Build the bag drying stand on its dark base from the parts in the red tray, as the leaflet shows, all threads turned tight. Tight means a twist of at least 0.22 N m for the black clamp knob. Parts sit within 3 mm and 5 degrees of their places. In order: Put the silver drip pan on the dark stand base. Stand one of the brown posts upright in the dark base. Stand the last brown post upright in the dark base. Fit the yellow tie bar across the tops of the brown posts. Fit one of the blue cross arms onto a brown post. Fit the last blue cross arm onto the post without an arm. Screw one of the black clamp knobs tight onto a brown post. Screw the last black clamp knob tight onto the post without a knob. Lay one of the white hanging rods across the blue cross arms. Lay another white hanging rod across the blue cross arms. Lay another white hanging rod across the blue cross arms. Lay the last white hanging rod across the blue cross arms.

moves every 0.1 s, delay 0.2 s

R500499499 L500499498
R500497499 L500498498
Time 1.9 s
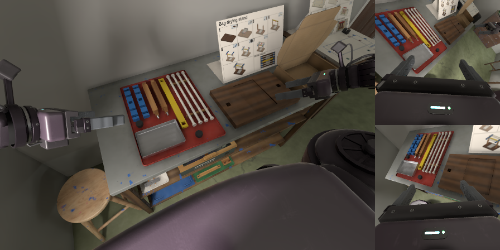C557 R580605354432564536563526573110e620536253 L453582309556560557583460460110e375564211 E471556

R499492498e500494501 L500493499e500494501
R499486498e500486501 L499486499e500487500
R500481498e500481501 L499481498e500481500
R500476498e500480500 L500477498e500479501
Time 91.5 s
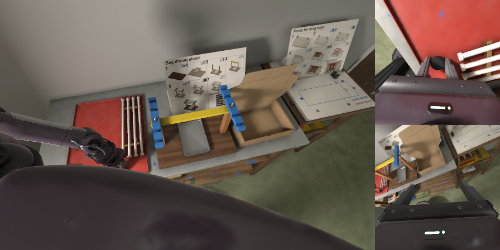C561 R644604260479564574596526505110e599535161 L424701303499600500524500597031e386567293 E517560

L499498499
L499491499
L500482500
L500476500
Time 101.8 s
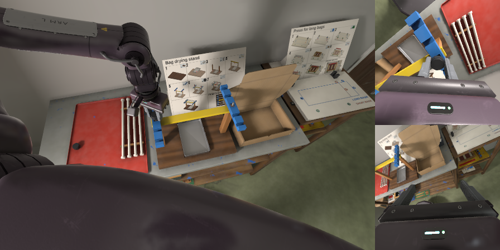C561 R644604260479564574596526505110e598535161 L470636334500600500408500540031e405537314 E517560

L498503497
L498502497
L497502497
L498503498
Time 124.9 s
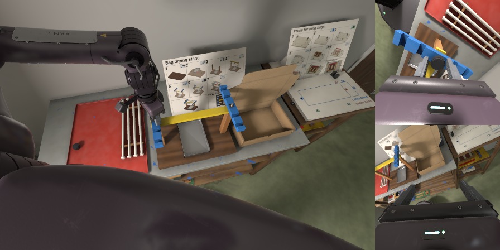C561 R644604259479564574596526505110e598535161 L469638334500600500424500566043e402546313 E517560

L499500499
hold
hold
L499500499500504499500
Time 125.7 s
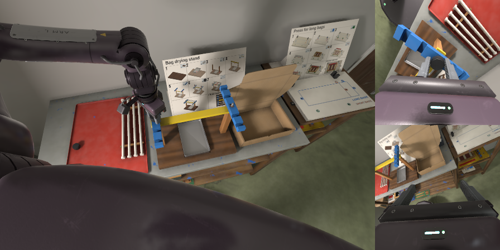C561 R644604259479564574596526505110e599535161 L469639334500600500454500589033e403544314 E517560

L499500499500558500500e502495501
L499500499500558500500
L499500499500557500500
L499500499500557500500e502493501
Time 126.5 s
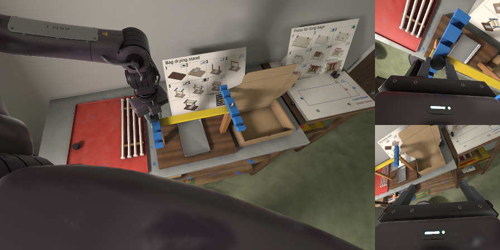C561 R644604259479564574596526505110e598534161 L469638334499600501592501539033e404540314 E517560

L499500500500557500500
L499500499500557500500e503493501
L498500499500557499500
L498500499500557499500
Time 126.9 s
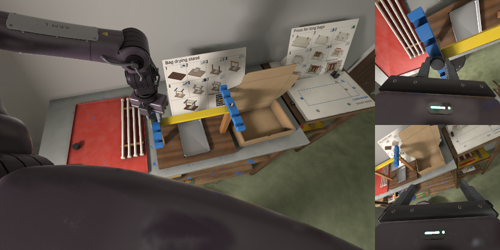C561 R644604259479564574596526505110e598535161 L469638334499600501588501453033e405537314 E517560

L499500499499557500500e501501501
L499500499500558500500
L499500499500558500500
L499500499499557500500e500502501
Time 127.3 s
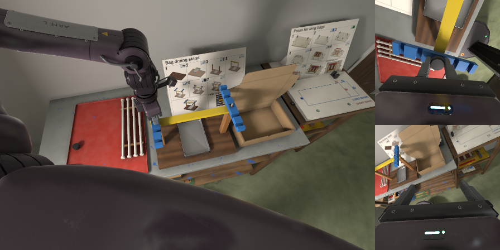C561 R644604259479564574596526505110e598535161 L469638334500600501519501402033e405536314 E517560

L498500499499557500500
L498500499499557500500
L498500499500557500500
L499500499500554500500
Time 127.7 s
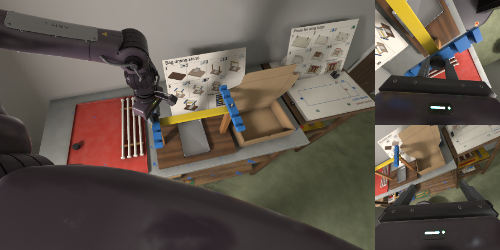C561 R644604259479564574596526505110e598535161 L469639334500600500437500422033e405537314 E517560

L499500499500533500500
L498500499500511500500
hold
hold
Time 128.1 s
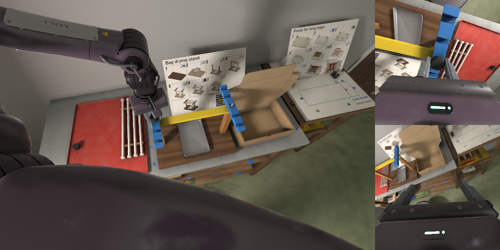C561 R644604259479564574596526505110e598535161 L469639334500600500407500464033e406535314 E517560

L499500499500500500510
hold
hold
hold
L499500500500496500500e503497501
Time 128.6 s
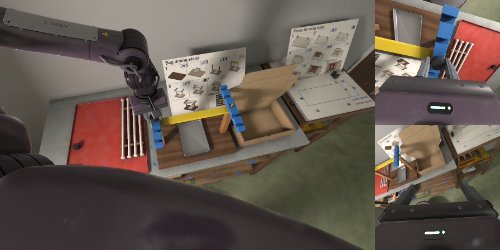C561 R644604259479564574596526505110e598535161 L469639334500600500407500464043e406535314 E517560

L499499500500475500500e502499501
L499499500500454500500
L498500499500445500500
L498500499500443500500
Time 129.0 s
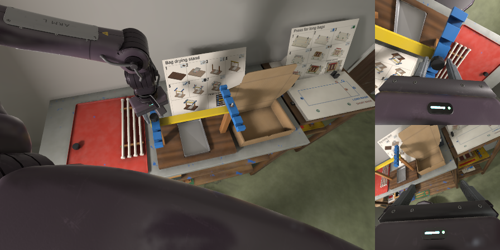C561 R644604259479564574596526505110e598535161 L469639334500600500426500433043e406536314 E517560

L499500499500442499500e497505499
L499500499500443500500
L499499499500443500500
L499499500501443500500
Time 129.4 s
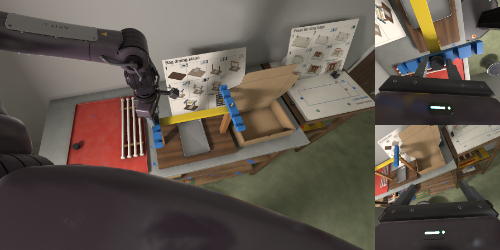C561 R644604259479564574596526505110e599534161 L469639334500600500505500400043e405539314 E517560

L498500499500442500500e499504500
L499500499500443500500
L499500499500443500500
L498500499500443500500
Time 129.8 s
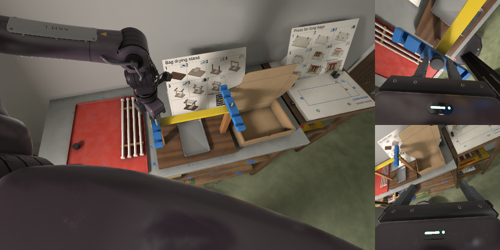C561 R644604259479564574596526505110e598534161 L469638334500600500580500440043e404541314 E517560

L498499500501443500500e499503500
L499499499500443500500
L499500499500443500500
L499500499500442500500
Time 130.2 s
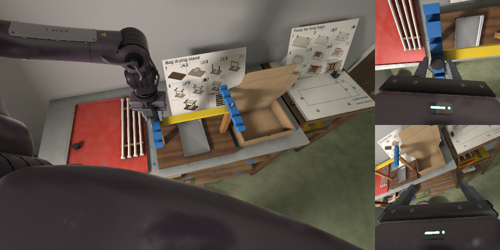C561 R644604259479564574596526505110e598534161 L469639334500600500594500534043e403544314 E517560

L499499500500442500500e499502500
L498500499500443500500
L499500499500443500500e501499501
L499500499500443500500e501495501
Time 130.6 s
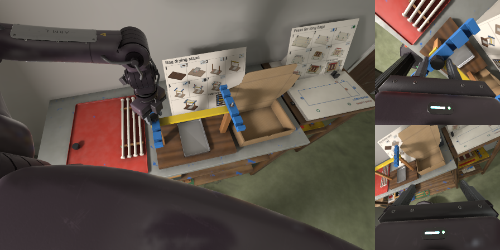C561 R644603259479564574596526505110e598535161 L469638334500600500533500595043e403545313 E517560

L499500500500443500500
L499499499500443500500
L498499499500442500500e500503500
L498500499500447500486
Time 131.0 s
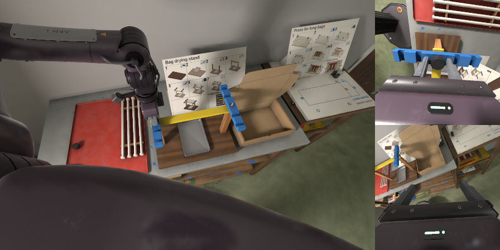C561 R644603259479564574596526505110e598534161 L469638334500600500458500591043e402546313 E517560

L499500499500467500500
hold
hold
hold
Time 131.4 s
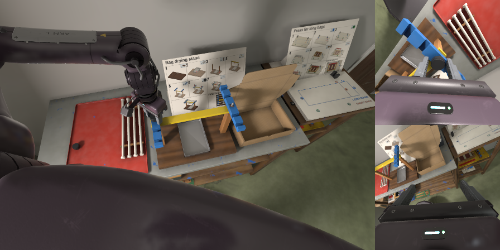C561 R644604259479564574596526505110e598534161 L469638334500600500418500558038e402547313 E517560

hold
L499500500500504500500
L499500500500524500493
L499500499500546500504e500494501
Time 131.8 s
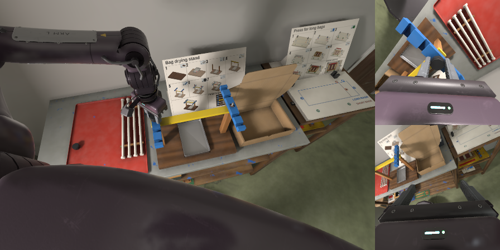C561 R644604259479564574596526505110e598534161 L469638334500600499423500564033e403547313 E517560

L499500499500555499500
L499500499500557499500
L499500499500558500500e501495501
L499500499500558500500
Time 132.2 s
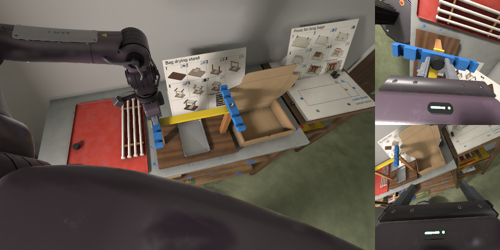C561 R644604259479564574596526505110e599535161 L469639334500600500485500599033e403545314 E517560

L499500499500557500500
L499500499500557499500e501493500
L499500499500557499500
L499500499500558500500
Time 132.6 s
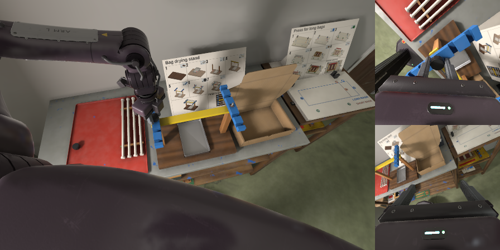C561 R644604259479564574596526505110e598534161 L469639334500600500575500566033e404542314 E517560

L499500499500558500500
L499500499500557500500e503493501
L499500499500557500500
L499500499500557499500
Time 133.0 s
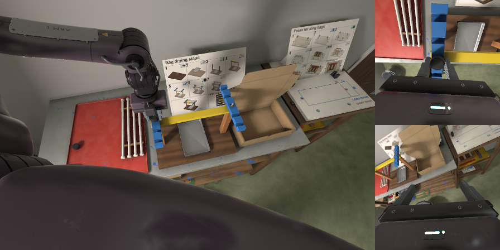C561 R644604259479564574596526505110e598535161 L469639334499600500599501484033e405540314 E517560

L498500499500557499500e503495500
L499500499499558500500
L499500499499557500500
L498500499500557500500e502493500
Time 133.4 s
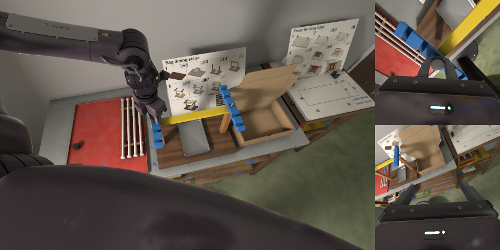C561 R644604259479564574596526505110e599535161 L469639334500600501559501420033e406538314 E517560

L498500499500557499500e499500499
L499500499499557500500
L499500499499557500500
L498500499499558500500
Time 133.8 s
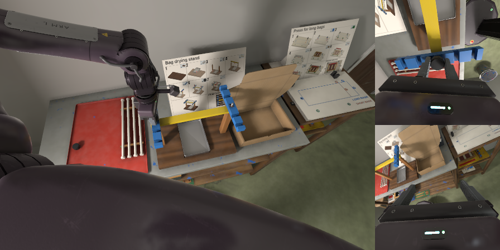C561 R644604259479564574596526505110e598535161 L469639334500600501476500403033e405537314 E517560

L498500499500558500500
L499500499500553500500
L499500499500532500500e506495502
L499500499500511500500
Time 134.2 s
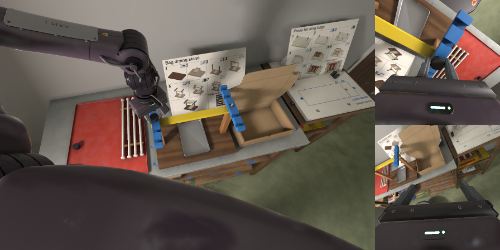C561 R644604259479564574596526505110e598535161 L469639334500600500411500455033e406535314 E517560

hold
hold
L498500500500500500510
hold
hold
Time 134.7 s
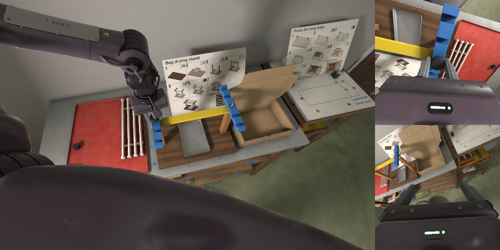C561 R644604259479564574596526505110e599535161 L469639334500600500407500464033e407534314 E517560

hold
L499499499500496500500
L499499499500476500500
L499500499500454500500
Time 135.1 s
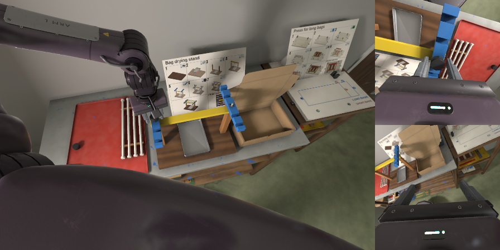C561 R644604259479564574596526505110e598535161 L469639334500600500410500457043e407534314 E517560

L499500500500444499500e499506500
L498500500500443499500
L498500499500443500500
L499499499500443500500
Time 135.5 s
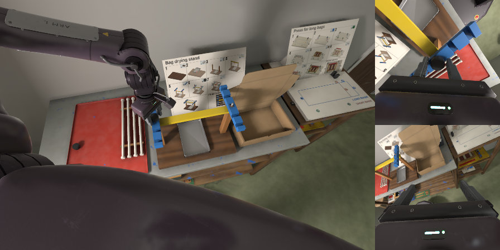C561 R644604259479564574596526505110e598534161 L469639334500600500472500404043e405537314 E517560

L499499499500442500500e501505501
L499500499500442500500
L499500499500443500500
L498500499500443500500
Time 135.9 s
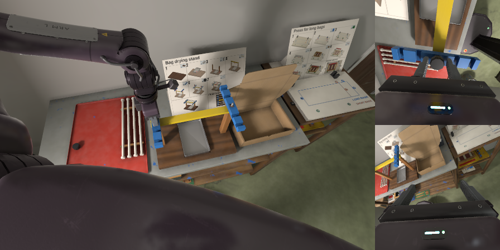C561 R644604259479564574596526505110e598534161 L469639334500600500557500418043e404540314 E517560

L498499500501443500500e499503500
L498500500501443500500
L499500499500443500500
L499500499500443500500
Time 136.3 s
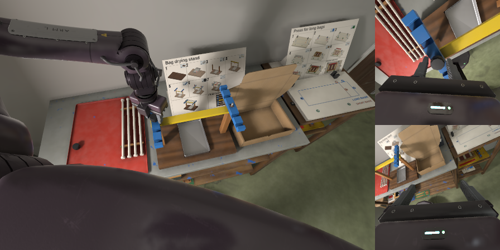C561 R644604259479564574596526505110e599535161 L469639334500600501598500481043e404542314 E517560

L499499499500443500500e502503501
L499500499500443500500
L499499499500443500500
L498499499500442500500e499504500
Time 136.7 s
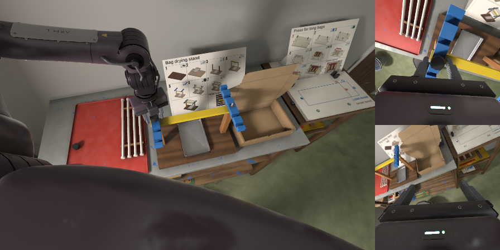C561 R644603259479564574596526505110e598534161 L469639334499600500570500571043e403544314 E517560

L498500499500442500500
L499500500500443500500
L499500499500443500500e502497501
L499500499500443500500e502494501
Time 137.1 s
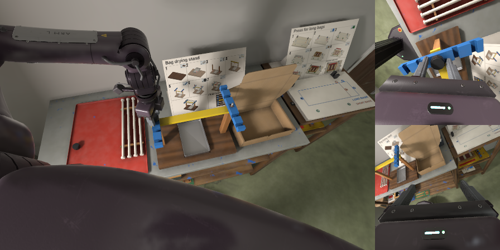C561 R644604259479564574596526505110e599535161 L469639334499600499500501600043e403547313 E517560

L499499500501443500500
L499499499500446500485
L498500499500467500500e499502500
L498500500500489500500
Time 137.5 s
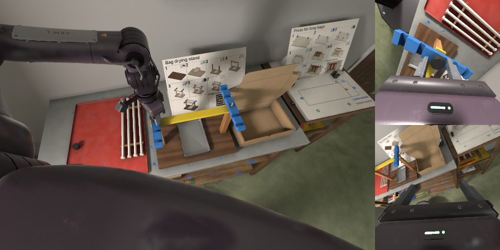C561 R644604259479564574596526505110e598534161 L469639334500600500424500565043e402546313 E517560

hold
hold
hold
L499500499500504499495
L499500499500525499500
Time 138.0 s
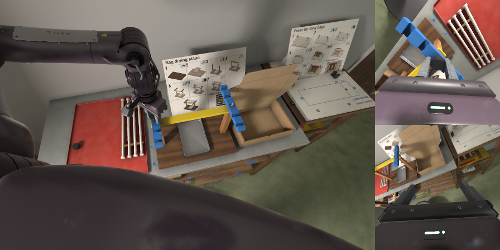C561 R644604259479564574596526505110e598534161 L469639334499600499418500558032e403546313 E517560

L499500499500547499500e503496501
L499500499500555500500
L499500499500557500500
L499500499500557500500e501494501
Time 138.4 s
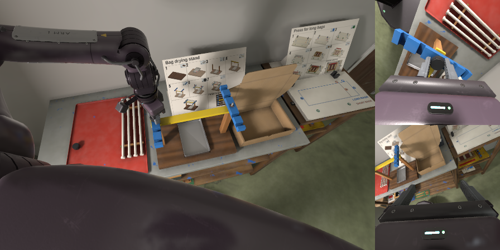C561 R644604259479564574596526505110e599534161 L469639334500600500455500589032e403545314 E517560

L499500499500557500500
L499500499500558500500
L499500499500558500500e503493501
L499500499500557500500
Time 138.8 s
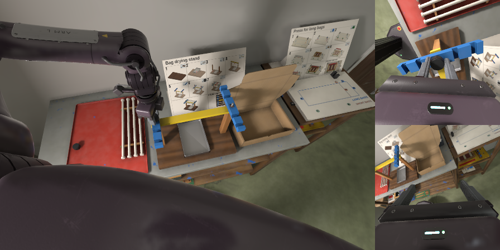C561 R644604259479564574596526505110e599535161 L469639334499600500540500592032e404544314 E517560

L499500499499557500500
L498500499499557500500e502494501
L498500499500557500500
L499500499500558500500
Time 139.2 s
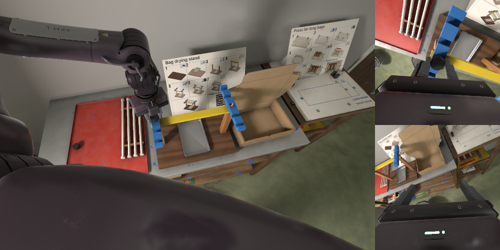C561 R644604259479564574596526505110e598535161 L469639334500600500598500517032e404540314 E517560

L499500499500558500500e503493501
L498500499500557500500
L499500499500557500500
L499500499500558500500
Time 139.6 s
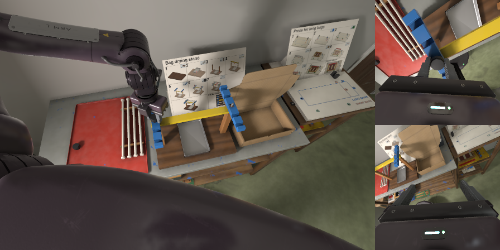C561 R644604259479564574596526505110e598535161 L469639334500600500583500444032e405538314 E517560

L498500499500558500500
L498500499500557500500
L499500500500557500500
L499500500500557500500e498504500
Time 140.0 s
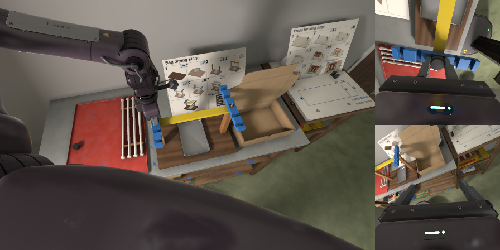C561 R644604259479564574596526505110e598535161 L469639334500600501508501400032e406536314 E517560

L498500499500557500500
L498500499500557500500
L499500499500553500500
L499500499500533500500
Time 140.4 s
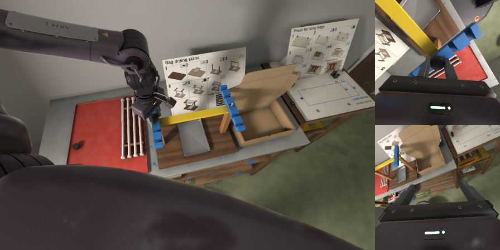C561 R644604259479564574596526505110e598534161 L469639334500600500422500438032e406536314 E517560

L499500500500512500500
hold
hold
L498500499500499500511
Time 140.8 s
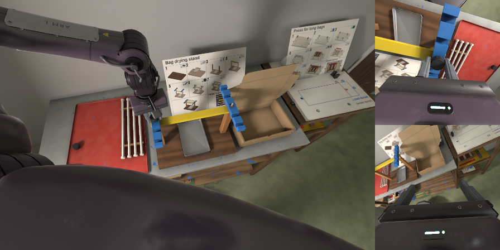C561 R644604259479564574596526505110e598535161 L469639334500600500407500464032e406536314 E517560

hold
L499500499500500500500
hold
L499499499500496500500
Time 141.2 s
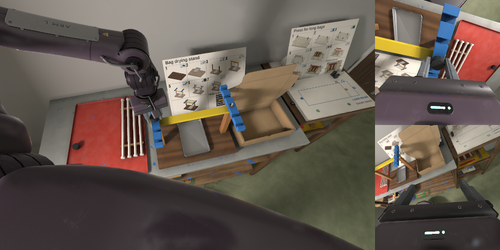C561 R644604259479564574596526505110e598534161 L469639334500600500407500464043e406536314 E517560

L498499499500476500500
L498500499500454500500
L499500499500444499500
L499499500500443499500e497505499
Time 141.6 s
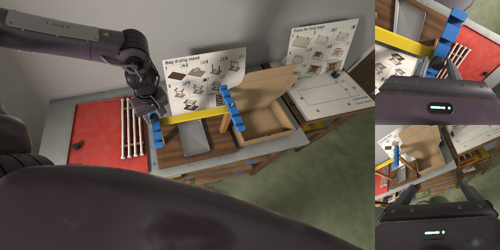C561 R644604259479564574596526505110e598534161 L469639334500600500426500433043e405537314 E517560

L498500499500443500500
L499500499500443500500
L499500499500443500500e501505501
L499499500500442500500
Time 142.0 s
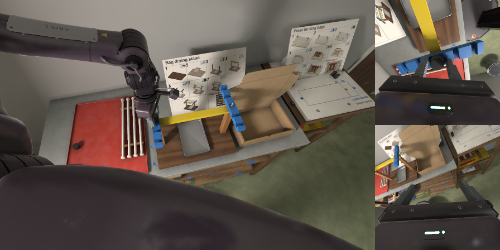C561 R644604259479564574596526505110e598534161 L469639334500600500516500401043e404540314 E517560

L499499499500442500500
L498500499500443500500
L498500499500443500500e502503501
L499500499500443500500
